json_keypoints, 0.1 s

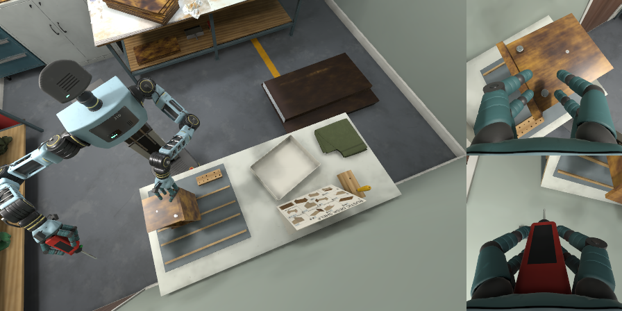R 463 -440 511, 74 -6 -67, 8 100 0, 35, tips 19 -27 129, 19 24 130, -19 25 130, -19 -24 130. L 536 -41 395, 38 -46 -80, -81 -59 -5, 35, tips 19 26 131, 19 -25 131, -19 -26 131, -19 25 131. Base. Camera 876 147 1335, -27 20 -94, 67 74 -4
{"right": {"points": [373.9, -432.1, 591.0, 460.5, -466.9, 510.8, 465.2, -412.3, 510.8], "thumb": [18.7, -26.8, 128.8], "index": [18.6, 24.3, 129.5], "middle": [-18.6, 24.8, 130.0], "ring": [-18.6, -24.0, 129.7]}, "left": {"points": [490.6, 13.4, 491.4, 514.2, -57.5, 393.6, 558.7, -24.9, 396.2], "thumb": [18.7, 26.2, 131.2], "index": [18.6, -25.2, 131.2], "middle": [-18.6, -25.6, 131.3], "ring": [-18.6, 24.9, 131.4]}, "base": [0.0, 0.0, 0.000]}

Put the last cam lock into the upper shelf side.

{"right": {"points": [373.2, -431.9, 591.8, 460.4, -459.3, 511.6, 463.8, -419.6, 511.6], "thumb": [18.5, 4.2, 114.9], "index": [17.6, -20.8, 101.4], "middle": [-19.6, -19.2, 103.0], "ring": [-17.6, 19.9, 101.7]}, "left": {"points": [462.2, 24.2, 510.2, 484.8, -47.7, 412.4, 532.0, -13.1, 415.4], "thumb": [18.7, 27.6, 131.1], "index": [18.6, -27.3, 131.1], "middle": [-18.6, -27.2, 131.2], "ring": [-18.6, 26.8, 131.3]}}
